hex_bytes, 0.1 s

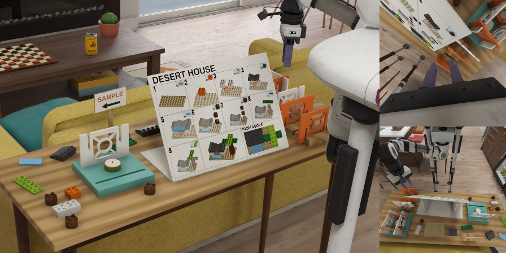R 316 669 1778, 0 100 0, 3 0 100, 30. Camera 933, 2 45 89, 100 -4 0

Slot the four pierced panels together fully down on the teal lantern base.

7978AC8677F87FB729B95
